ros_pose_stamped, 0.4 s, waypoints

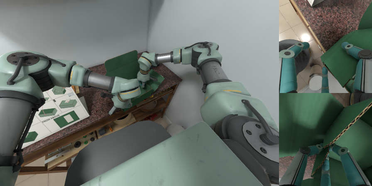R 548 -260 852, 13 2 -99, -18 98 0, 0, tips 0 -8 145, 4 4 145, -5 4 145. L 409 -30 914, 37 26 -89, 92 5 39, 97, tips 0 57 146, 49 -28 147, -49 -30 147. Base. Head -24 51. Camera 89 -31 1395, 57 -26 -78, -41 -91 0
right_pose: {position: {x: 0.5478, y: -0.2598, z: 0.8515}, orientation: {x: -0.088, y: 0.994, z: 0.006, w: 0.064}}
right_gripper: {position: 0.0000}
right_thumb: {thumb_x: 0.0000, thumb_y: -0.0084, thumb_z: 0.1451}
right_index: {index_x: 0.0040, index_y: 0.0039, index_z: 0.1449}
right_middle: {middle_x: -0.0050, middle_y: 0.0037, middle_z: 0.1451}
left_pose: {position: {x: 0.4093, y: -0.0305, z: 0.9141}, orientation: {x: 0.653, y: 0.721, z: 0.227, w: 0.050}}
left_gripper: {position: 0.0974}
left_thumb: {thumb_x: 0.0000, thumb_y: 0.0566, thumb_z: 0.1465}
left_index: {index_x: 0.0489, index_y: -0.0284, index_z: 0.1468}
left_middle: {middle_x: -0.0485, middle_y: -0.0300, middle_z: 0.1466}
base: {forward: 0.0000, left: 0.0000, turn_left: 0.000}
head: {pan: -0.422, tilt: 0.898}

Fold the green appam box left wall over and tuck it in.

right_pose: {position: {x: 0.5450, y: -0.2603, z: 0.8327}, orientation: {x: -0.090, y: 0.995, z: 0.005, w: 0.053}}
right_gripper: {position: 0.0419}
right_thumb: {thumb_x: 0.0000, thumb_y: 0.0209, thumb_z: 0.1232}
right_index: {index_x: -0.0296, index_y: -0.0176, index_z: 0.1103}
right_middle: {middle_x: 0.0273, middle_y: -0.0163, middle_z: 0.1121}
left_pose: {position: {x: 0.4259, y: -0.0374, z: 0.9181}, orientation: {x: 0.763, y: 0.595, z: 0.248, w: 0.052}}
left_gripper: {position: 0.0978}
left_thumb: {thumb_x: 0.0000, thumb_y: 0.0573, thumb_z: 0.1469}
left_index: {index_x: 0.0492, index_y: -0.0285, index_z: 0.1468}
left_middle: {middle_x: -0.0495, middle_y: -0.0268, middle_z: 0.1466}
